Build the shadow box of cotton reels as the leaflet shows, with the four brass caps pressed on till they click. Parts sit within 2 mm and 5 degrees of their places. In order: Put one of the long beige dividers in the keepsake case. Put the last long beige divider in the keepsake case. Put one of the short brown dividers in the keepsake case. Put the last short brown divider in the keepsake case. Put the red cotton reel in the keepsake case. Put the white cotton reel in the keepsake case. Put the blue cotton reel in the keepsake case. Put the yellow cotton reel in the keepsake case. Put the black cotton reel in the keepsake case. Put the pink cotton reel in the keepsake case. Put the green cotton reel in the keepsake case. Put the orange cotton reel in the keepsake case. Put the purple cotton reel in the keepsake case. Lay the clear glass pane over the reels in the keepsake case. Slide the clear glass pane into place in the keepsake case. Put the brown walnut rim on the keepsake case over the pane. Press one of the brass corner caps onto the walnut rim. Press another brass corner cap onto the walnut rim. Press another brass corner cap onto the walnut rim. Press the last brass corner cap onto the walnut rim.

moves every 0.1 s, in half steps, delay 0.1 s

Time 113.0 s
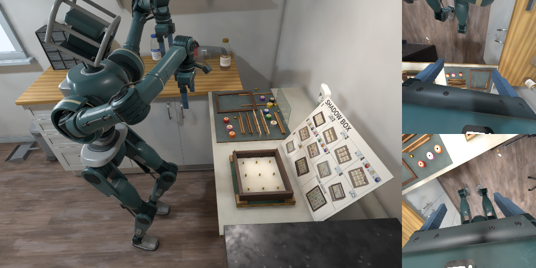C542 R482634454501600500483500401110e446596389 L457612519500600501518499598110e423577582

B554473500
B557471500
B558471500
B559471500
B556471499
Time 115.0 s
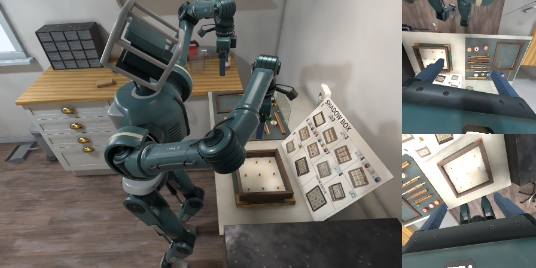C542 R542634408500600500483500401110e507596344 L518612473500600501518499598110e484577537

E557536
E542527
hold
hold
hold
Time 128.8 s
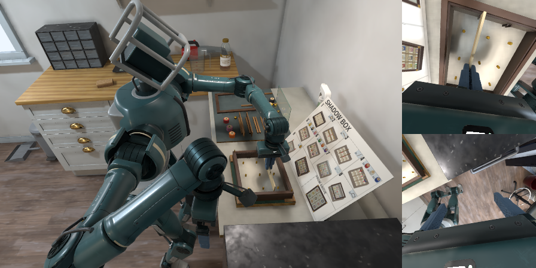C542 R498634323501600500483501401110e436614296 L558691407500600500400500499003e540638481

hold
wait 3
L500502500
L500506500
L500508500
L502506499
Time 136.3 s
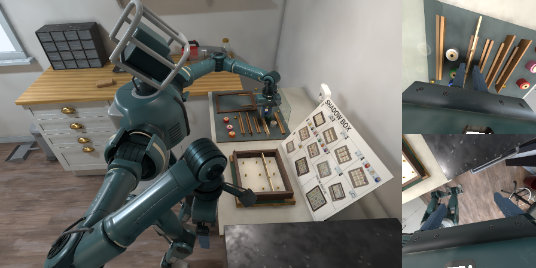C542 R498634323501600501483501401110e436614295 L573694494500600501400500499019e515637541

L500510500
L500520500
L501530498
L501536498
L500532500
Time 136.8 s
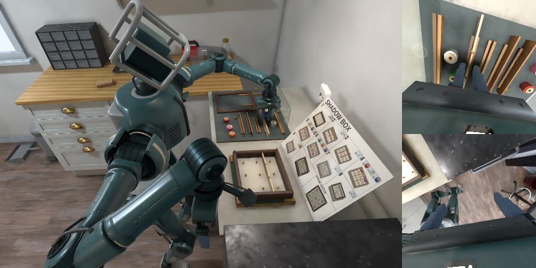C542 R498634323501600500483501401110e436614295 L574699494500600501400500499019e515638541

L499520502
L500508500
hold
L500500500
L500500500500498500481
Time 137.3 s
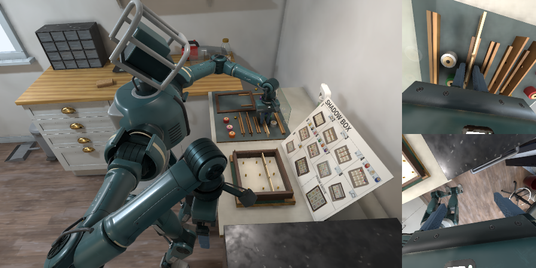C542 R498634323501600500483501401110e436614295 L573703494500600501400500499019e515640541

hold
hold
hold
hold
hold
L500488500
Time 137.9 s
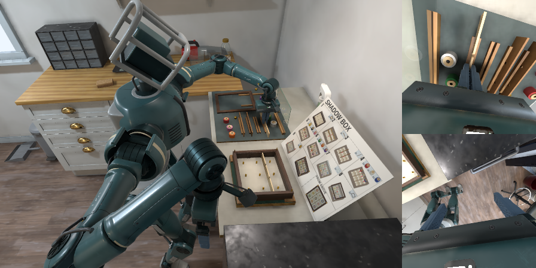C542 R498634323501600500483501401110e436614295 L573703494500600501400500498003e515640541

L500474500
L499450498500500500500
L496432491
L489422472
L481424449e519472485
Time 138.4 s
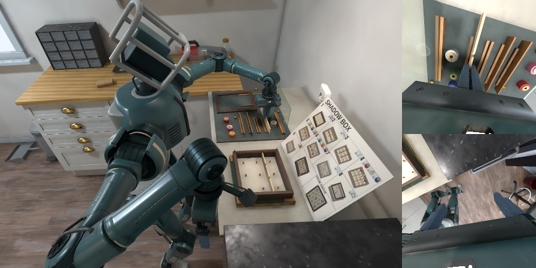C542 R498634323501600500483501401110e436614295 L573695494500600500400500498003e515637541

L475446426
L470472410
L466488401
L466498401
L466500401
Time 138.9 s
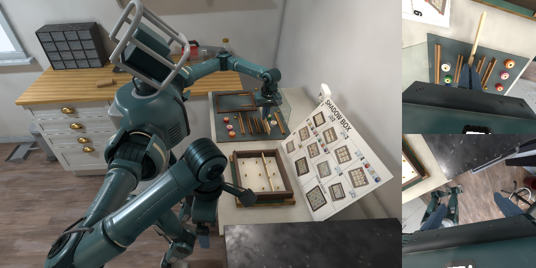C542 R498634323501600500483501401110e436614295 L567681475500600501400500498003e523633533

L464500400
L466500401
L465502403e537494427
L465502403e532494424
L466498401
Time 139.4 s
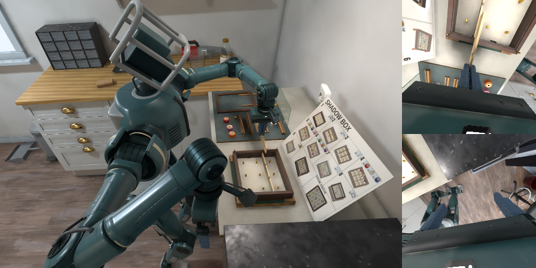C542 R498634323501600500483501401110e436614296 L558681447500600501400500498003e534633516

L466500401
L463504402
L467504405
L469508412
L477518433
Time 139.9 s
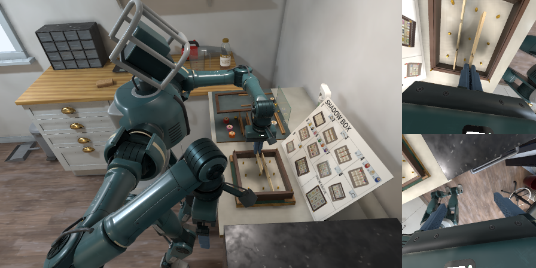C542 R498634323501600500483501401110e436614295 L547681418500600501400500498003e540633492

L485528456
L493526479
L497520495
L500512500
hold
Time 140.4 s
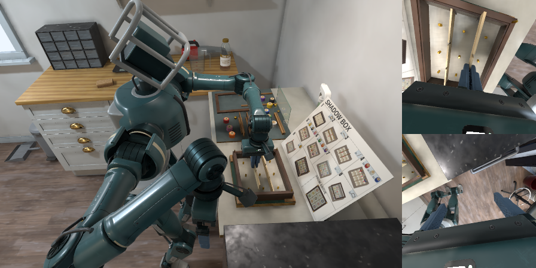C542 R498634323501600500483501401110e436614295 L543687407500600500400500498003e541636482

hold
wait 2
L500504500498500501500
L501508498496500501500
L500510500
L500510500
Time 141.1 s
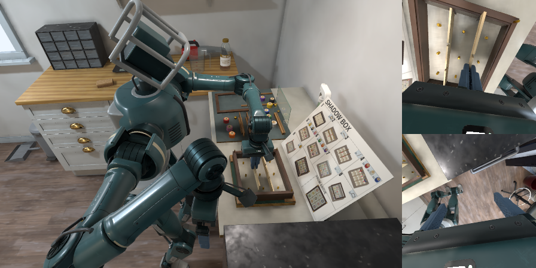C542 R498634323501600500483501401110e436614295 L543688407499600499400499498003e541637483

L499508502
L501504502
L501502502502500501500
L499502502
L500504500504500499500
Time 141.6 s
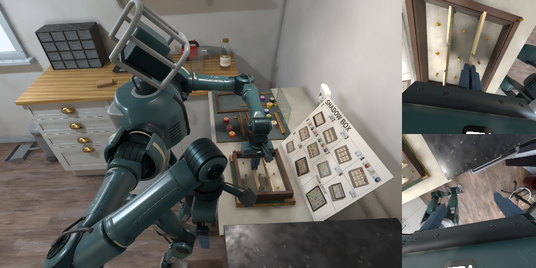C542 R498634323501600500483501401110e436614295 L544690407499600498400499498003e540638483

hold
hold
hold
hold
L500502500500502500500
L500506500
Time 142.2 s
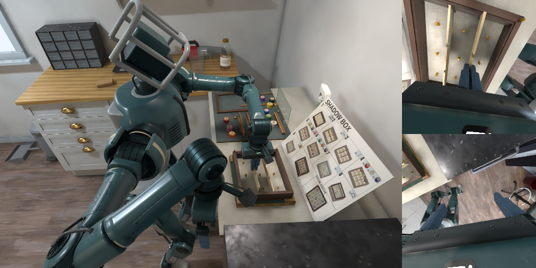C542 R498634323501600500483501401110e436614295 L544691407500600500400500498003e540638482

L500508500
L502508501
hold
L498502499
hold
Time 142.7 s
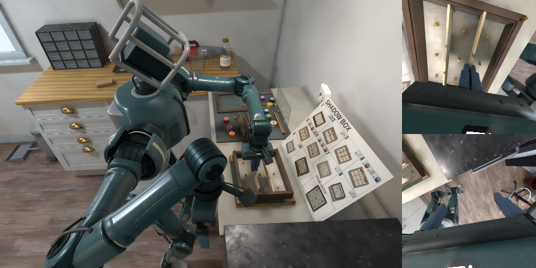C542 R498634323501600500483501401110e436614295 L544692407500600500400500499003e540639482

L496502499
hold
hold
hold
L500502500
hold
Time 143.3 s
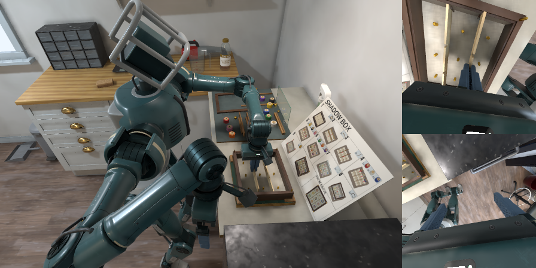C542 R498634323501600500483501401110e436614295 L543692407500600500400500499003e540639482

hold
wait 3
L502506501
L502512501
L500518500
L500520500
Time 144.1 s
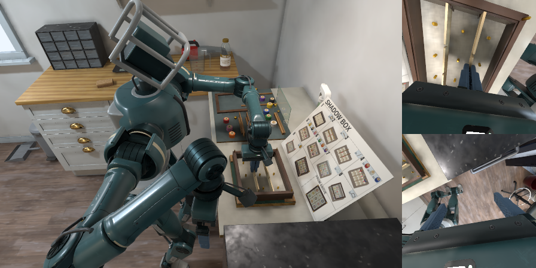C542 R498634323501600500483501401110e436614295 L543694407500600500400500499003e540640482

L500518500
L500514500
L500508500
hold
hold
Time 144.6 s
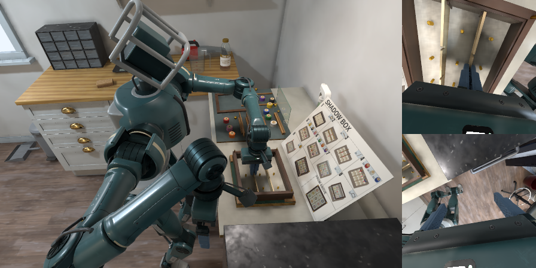C542 R498634323501600500483501401110e436614295 L543698407500600500400500499003e540642482

L500502500500500500513
hold
hold
hold
L500494500
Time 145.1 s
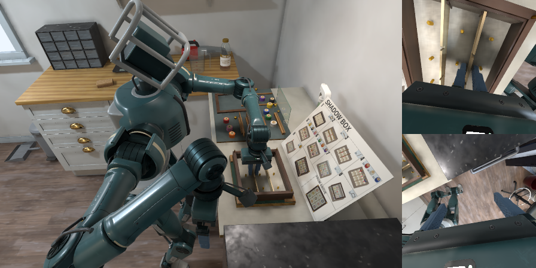C542 R498634323501600500483501401110e436614295 L543698407500600500400500499016e540642482

L500482500
L500468506
L499456518
L501456542
L501470575
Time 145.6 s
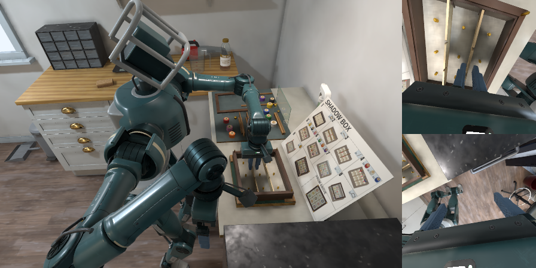C542 R498634323501600501483501401110e436614295 L543690410500600500400500499016e540639484

L499486598
L499496606
L501500604502500501503
L501500604
L501500604
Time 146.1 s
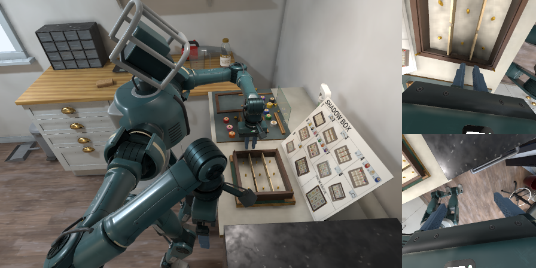C542 R498634323501600501483501401110e436614295 L543687437500600500400500499019e536637509

L501502604
L499502604
L499500604
L499500604
L499500604
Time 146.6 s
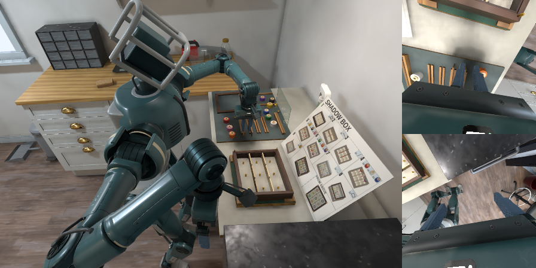C542 R498634323501600501483501401110e436614295 L543688466500600500400500499019e522636535

L501502600
L502506596
L502514582
L500524558500498500500
L501528532
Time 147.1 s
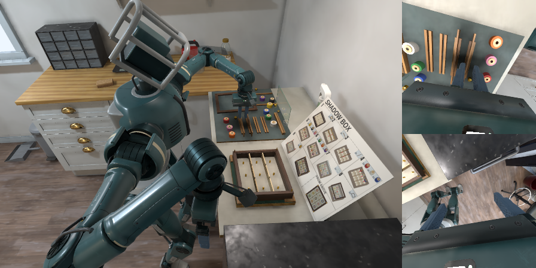C542 R498634323501600501483501401110e436614295 L543690491500600500400500499019e501634551

L501524513
L499516502
hold
L501502498
hold
hold
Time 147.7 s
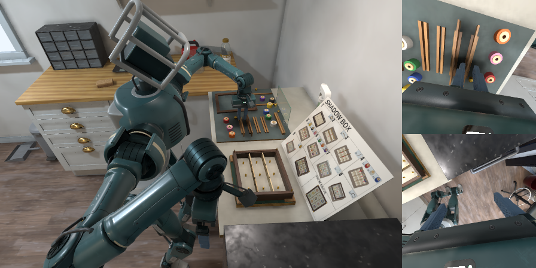C542 R498634323501600500483501401110e436614295 L543694494500600501400500498019e498634553

hold
L500508500
L500518500
L500530500
L500536500
L502530501
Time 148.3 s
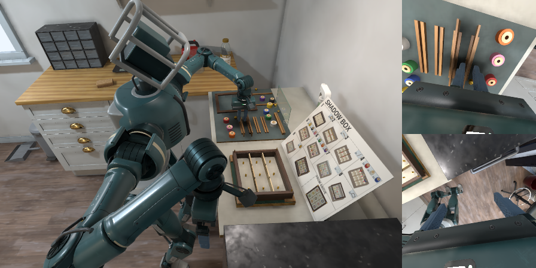C542 R498634323501600500483501401110e436614295 L543698494500600501400500498019e498635553

L502520501
L500510500
hold
hold
L500500500500502500481
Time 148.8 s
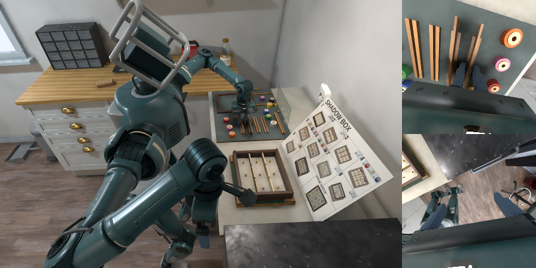C542 R498634323501600500483501401110e436614295 L544703494500600500400500498019e499636553

hold
L500500500500500500500
hold
hold
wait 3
L500488500
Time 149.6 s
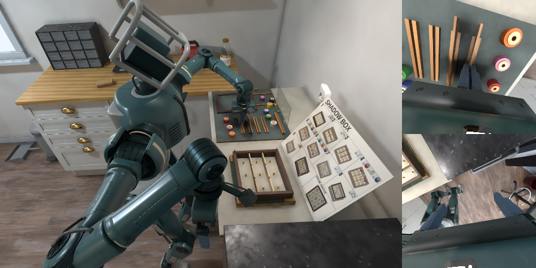C542 R498634323501600500483501401110e436614295 L543703494500600500400500499003e499636553

L500474500
L499450498
L500430494500496500500
L502418480500486500500
L503420461499478502500e536480483
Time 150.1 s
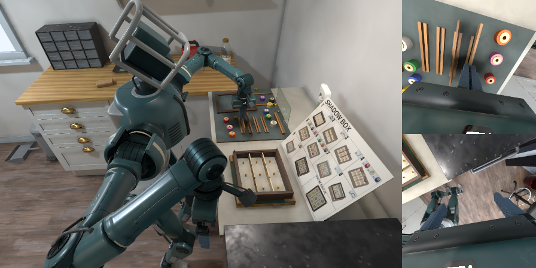C542 R498634323501600500483501401110e436614295 L543695493500600500400500498003e498634553

L505446447499472502500
L507476440502466501500
L506492435500464500500
L506498437500464500500
L504500437500462500500
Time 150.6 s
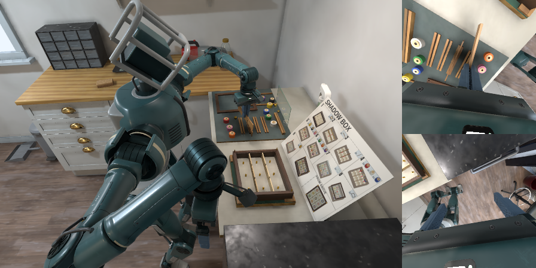C542 R498634323501600500483501401110e436614295 L545680479500600501405500470003e511632545

L506502437500462500500
L506502435498464499500
L506500435498464499500
L506500437500464500500
L506500437500464500500
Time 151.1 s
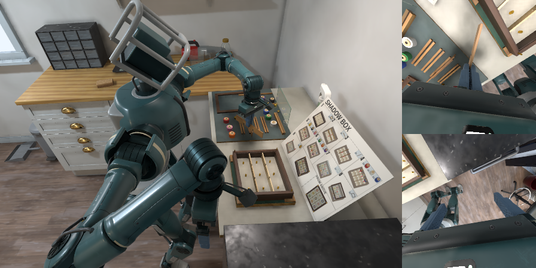C542 R498634323501600500483501401110e436614295 L546681463499600500419500441003e524633532

L506500437500464500500
L506500437500462500500
L506500437501462498500
L506500437501464498500
L506500437498464499500
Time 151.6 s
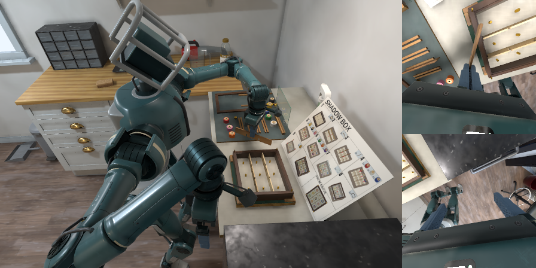C542 R498634323501600500483501401110e436614295 L548681444499600501448500415003e534633516

L506500437498464499500
L506500437500464500500e518490443
L506500437500464500500e515490442
L505500439500466500500
L504506443500468500500
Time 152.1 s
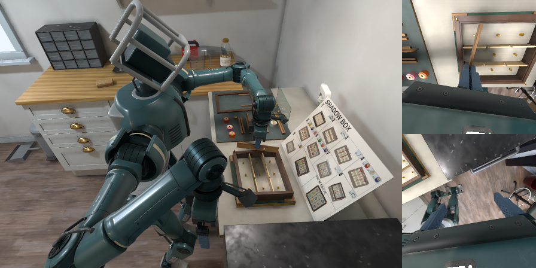C542 R498634323501600501483501401110e436614296 L550681426499600500480500402003e539632500

L502520457500474500500
L502528470499482498500
L502528484
L501522496500498500500
hold
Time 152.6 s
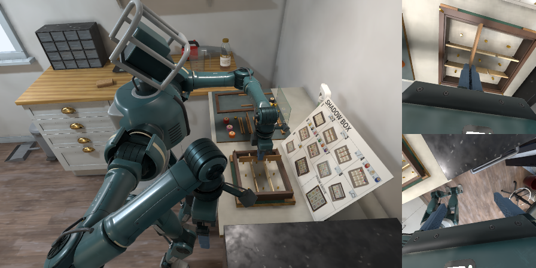C542 R498634323501600500483501401110e436614295 L551686415500600500501500400003e541634490

hold
L500500500
hold
hold
L500506500499500498500
L500510500499500496500
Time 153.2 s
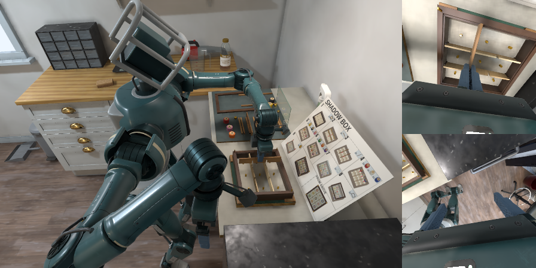C542 R498634323501600500483501401110e436614295 L551687416500600500501500400003e541635490

L500512500499500496500
L502512501
L499508502
L496504501
L496504499501500502500
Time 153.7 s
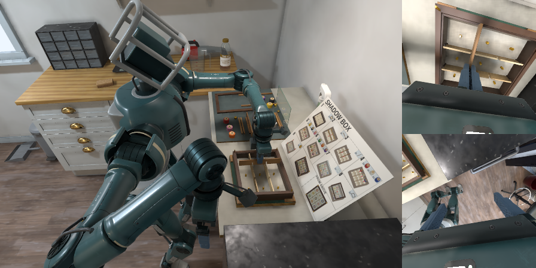C542 R498634323501600500483501401110e436614295 L551690416502600499501499400003e540636491

L500504500
L500504500499500502500
L500504500499500502500
L500502500499500502500
L500500500
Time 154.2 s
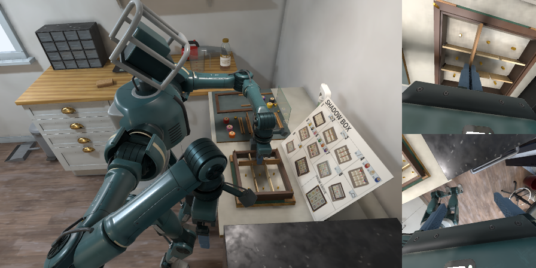C542 R498634323501600500483501401110e436614295 L550691416500600500501500400003e540637490

hold
hold
L500504500
L500508500
L502512501
L502514501
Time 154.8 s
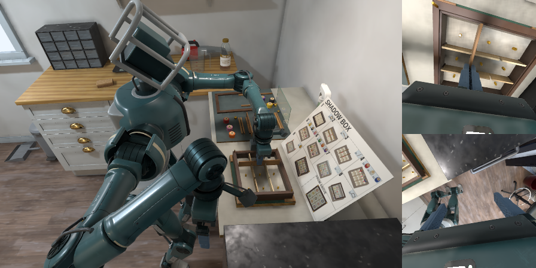C542 R498634323501600500483501401110e436614295 L550692416500600499501499400003e540638490

L500512500
L500510500
hold
hold
hold
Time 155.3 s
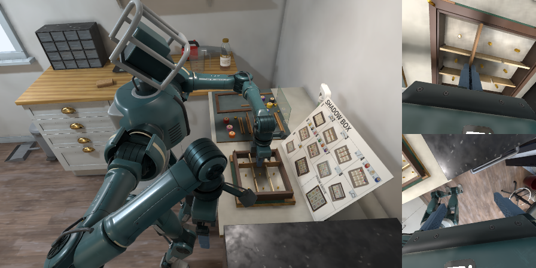C542 R498634323501600500483501401110e436614295 L550695416500600499501499400003e540639490

L500506500
L500514500
L500516500
L500514500
hold
L501502498
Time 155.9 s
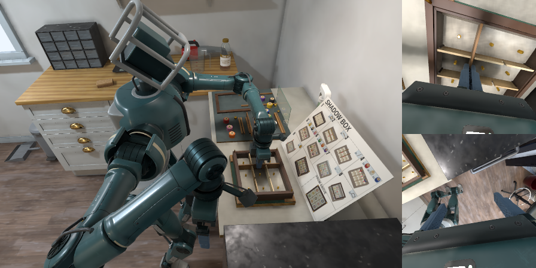C542 R498634323501600500483501401110e436614295 L550698416500600499501499400003e540640490

hold
hold
L500502500500500500513
hold
hold
hold
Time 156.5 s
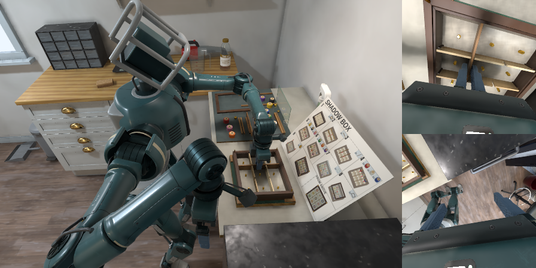C542 R498634323501600500483501401110e436614295 L550698416500600500501500400015e540641490

L500498500
L500488500
L500476500
L500462506500504500500
L501454519500510500500
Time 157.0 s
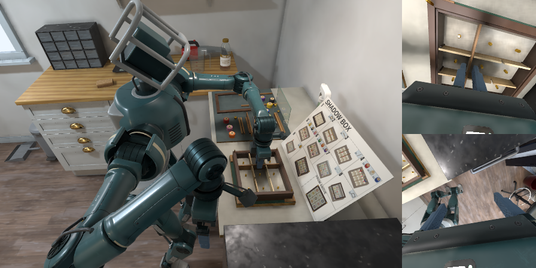C542 R498634323501600500483501401110e436614295 L550696415500600499501499400016e540639490

L502462536500520500500
L502478552500530500500
L503492561500534500500
L503498561500536500503
L503500561502536501500
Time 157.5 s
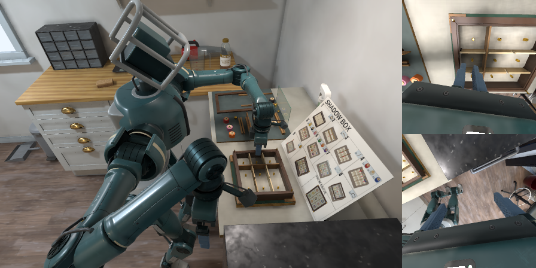C542 R498634323501600501483501401110e436614295 L551688427500600499480499402016e539635501

L503500561501534502500
L502500559499534502500
L501500561500534500500
L503500561500534500500
L503502561500536500500
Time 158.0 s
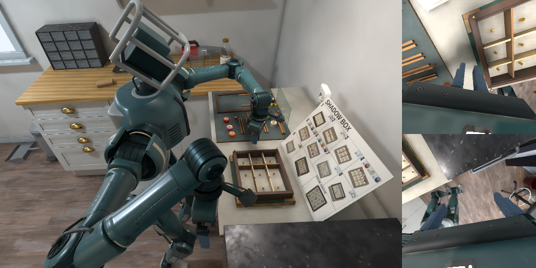C542 R498634323501600501483501401110e436614295 L552688445500600500445499416019e533635517

L503502561500536500500
L503500561502534501500
L503500561502534501500
L502500559500536500500
L503500561500536500500
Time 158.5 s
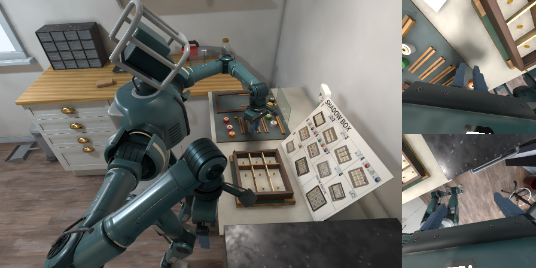C542 R498634323501600501483501401110e436614295 L552688462500600500420500439019e525635530

L503500561500536500500
L503500561500536500500
L503500561500534500500
L503500561500534500500
L501500561500536500500
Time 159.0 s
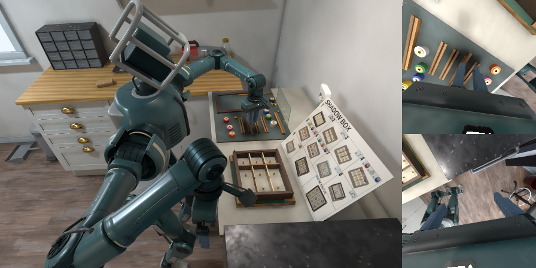C542 R498634323501600501483501401110e436614295 L553688479500600500405500469019e514634542

L502504559502534501500
L504510553502530501500
L503520540500524500500
L501528527500516500500
L501526513
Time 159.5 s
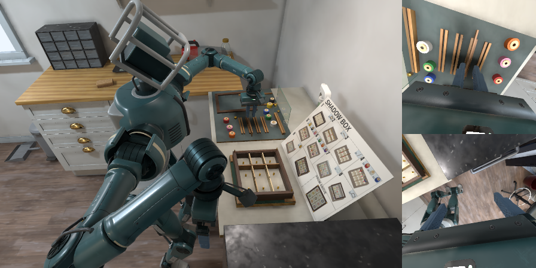C542 R498634323501600501483501401110e436614295 L554690492499600500400499495019e505634549

L501520502
L500510500
hold
hold
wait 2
L500510500
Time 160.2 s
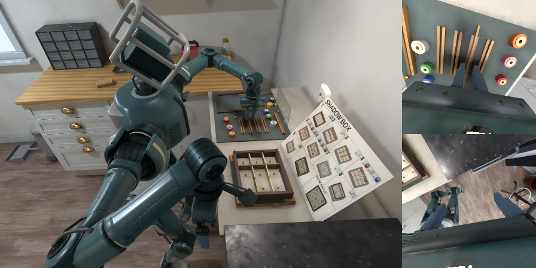C542 R498634323501600500483501401110e436614295 L554694494499600500400499498019e504635550

L500520500
L500530500501502498500e500502500
L500536500
L501530498
L500520500
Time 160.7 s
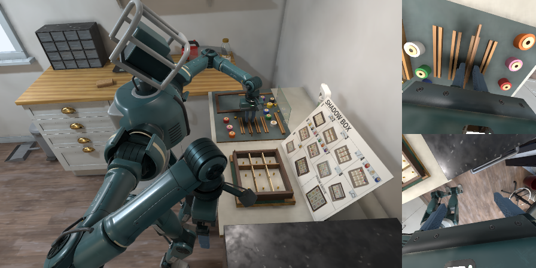C542 R498634323501600500483501401110e436614295 L554701494500600501400500499019e504636549

hold
L500502500
L500500500498500499481
hold
L500500500500500500500
